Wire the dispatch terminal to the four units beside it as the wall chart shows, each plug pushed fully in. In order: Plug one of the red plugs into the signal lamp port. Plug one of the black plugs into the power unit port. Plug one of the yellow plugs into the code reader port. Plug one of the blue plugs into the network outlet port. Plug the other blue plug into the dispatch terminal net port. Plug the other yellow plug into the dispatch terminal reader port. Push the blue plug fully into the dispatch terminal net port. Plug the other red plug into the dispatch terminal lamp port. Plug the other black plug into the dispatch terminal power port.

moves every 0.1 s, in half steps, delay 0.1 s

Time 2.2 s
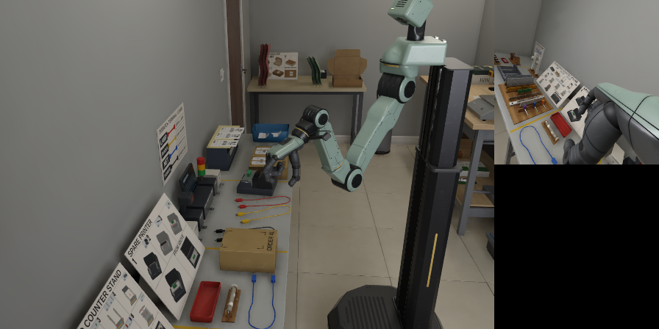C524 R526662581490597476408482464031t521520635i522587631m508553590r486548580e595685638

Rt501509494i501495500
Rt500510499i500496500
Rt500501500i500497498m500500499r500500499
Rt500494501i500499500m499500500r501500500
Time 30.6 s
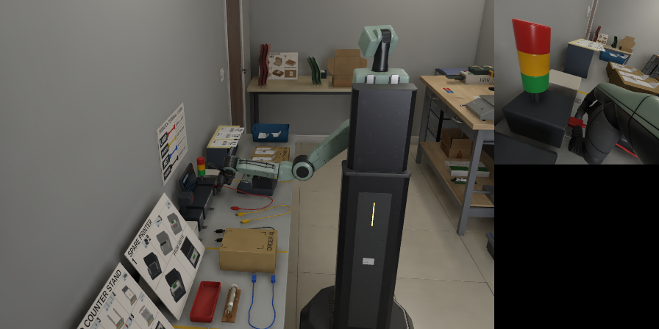C524 R458757764463592511521497598004t519540628i525571631m508554576r486551567e561708712

hold
R489500501
R494500501
R498500501
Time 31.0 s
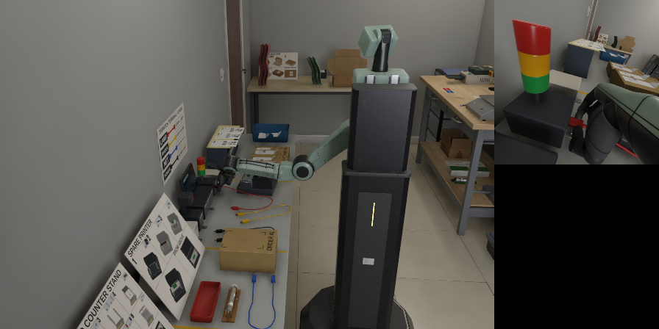C524 R458757764463592511521497598004t519540628i525571631m508554576r486551567e561708712

R500502500
R501502502500500500500
hold
hold
Rt502511495i501489494
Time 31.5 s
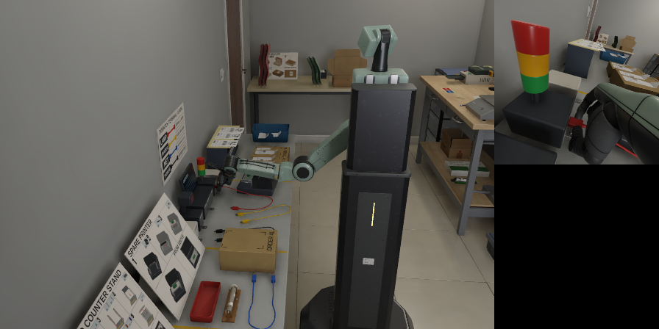C524 R458757764462592511521497598004t519540628i525571631m508554576r486551567e562709712

Rt499500500i500499500
Rt500499500i500501500
hold
Rt500499500i500501500
Rt500499500i500501500
R503500501i500501500
R509500500
R509500500
